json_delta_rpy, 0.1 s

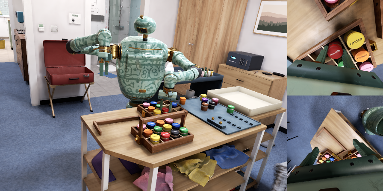R 471 -331 273, 20 1 -98, -93 31 -19, 110. L 532 58 63, 0 -1 -100, -44 -90 1, 44. Base. Camera 1723 -439 617, -90 26 -35, 24 97 10

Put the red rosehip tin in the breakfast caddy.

{"left": {"position": {"x": -0.1, "y": 0.0, "z": -1.1}, "grip": 0.50}}
